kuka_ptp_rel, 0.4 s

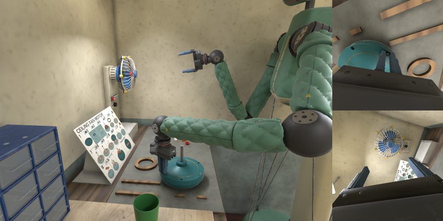R joints 19 -6 -27 134 -21 -76 78, 701 1 1346, 98 11 -17, -10 -42 -90, 110. L joints 23 63 -41 100 63 -81 -82, 659 519 904, 0 -1 -100, 94 -34 0, 13. Torso joints 900. Base. Camera 401 1270 1403, 30 -92 -27, -95 -31 0

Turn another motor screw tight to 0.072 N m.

L: PTP_REL {A1 -3.73, A2 -2.40, A3 5.98, A4 -0.06, A5 -2.26, A6 -2.86, A7 45.29}
